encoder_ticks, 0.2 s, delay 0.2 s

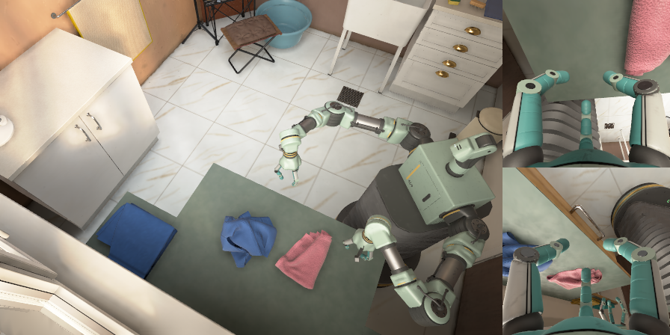R joints 94 33 -79 69 -119 119 17, 594 -203 929, -4 25 -97, -94 32 12, 59, tips 0 -38 147, 33 19 147, -33 19 146. L joints 99 40 -87 123 -118 115 30, 404 156 908, 1 0 -100, 97 -26 1, 59, tips 0 37 147, 32 -18 147, -32 -19 146. Torso joints 244. Base. Camera 906 403 2183, -10 -48 -87, -98 21 0
3117,2429,1147,2829,693,3403,2240,59,0,-38,147,33,19,147,-33,19,146,3179,2501,1063,3442,709,3359,2389,59,0,37,147,32,-18,147,-32,-19,146,244,0,0,2048

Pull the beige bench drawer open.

3067,2498,1206,2942,697,3338,2301,59,0,-38,147,33,19,146,-33,19,146,3180,2501,1063,3442,709,3360,2389,59,0,38,147,33,-18,147,-31,-18,146,244,0,0,2048
